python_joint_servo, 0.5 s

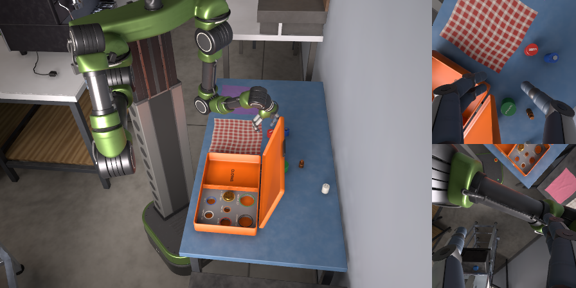R joints 28 79 128 20 115 -14, 235 -342 661, 0 0 -100, 100 0 0, 126, tips 0 -75 146, 12 74 147, -12 74 147. L joints 10 -16 142 -42 -109 -142, 286 337 174, -20 3 -98, 29 96 -2, 58, tips 0 38 145, 12 -37 146, -12 -37 146. Torso joints 673. Base. Camera 1193 -591 1334, -58 41 -70, 61 79 -5
right.servo_j([0.491, 1.383, 2.230, 0.342, 2.007, -0.238])
right.gripper.move(0.126)
right.move_thumb(0.000, -0.075, 0.146)
right.move_index(0.012, 0.074, 0.147)
right.move_middle(-0.012, 0.074, 0.147)
left.servo_j([0.181, -0.279, 2.478, -0.725, -1.908, -2.470])
left.gripper.move(0.058)
left.move_thumb(0.000, 0.038, 0.145)
left.move_index(0.012, -0.037, 0.146)
left.move_middle(-0.012, -0.037, 0.146)
torso.move(0.673)
base.move(0.000, 0.000, 0.000)

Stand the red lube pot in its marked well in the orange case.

left.servo_j([0.530, -0.272, 2.274, -0.806, -1.840, -2.079])
left.gripper.move(0.059)
left.move_thumb(0.000, 0.039, 0.145)
